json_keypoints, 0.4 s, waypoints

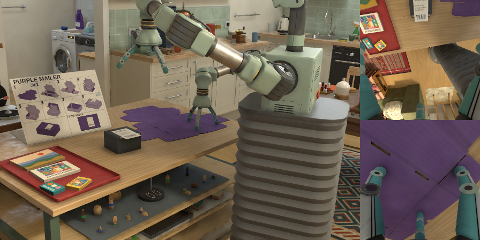R 495 -309 904, 1 0 -100, -92 39 -1, 142, tips 0 -84 146, 73 41 146, -73 42 146. L 508 244 1270, 0 0 -100, 0 -100 0, 142, tips 0 109 127, 94 -54 130, -94 -54 130. Base. Camera -227 1686 1587, 37 -88 -30, -92 -39 3
{"right": {"points": [493.7, -309.4, 1024.4, 569.3, -340.9, 904.9, 420.1, -277.5, 903.8], "thumb": [0.0, -83.5, 146.1], "index": [73.3, 41.5, 146.1], "middle": [-73.3, 42.4, 146.1]}, "left": {"points": [508.6, 244.2, 1389.9, 508.4, 163.0, 1270.0, 508.3, 325.1, 1269.8], "thumb": [0.0, 108.6, 127.2], "index": [94.2, -54.4, 129.6], "middle": [-94.1, -54.4, 129.6]}, "base": [0.0, 0.0, 0.000]}

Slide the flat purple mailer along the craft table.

{"right": {"points": [418.9, -330.7, 1019.0, 495.3, -358.2, 899.1, 343.6, -301.2, 898.9], "thumb": [0.0, -82.3, 146.6], "index": [72.1, 42.2, 145.6], "middle": [-69.2, 41.1, 147.1]}, "left": {"points": [508.9, 243.7, 1390.0, 508.7, 162.6, 1270.0, 508.6, 324.7, 1269.9], "thumb": [0.0, 109.8, 126.9], "index": [95.1, -54.9, 128.7], "middle": [-95.1, -54.9, 128.7]}, "base": [-0.1, 0.0, 0.000]}
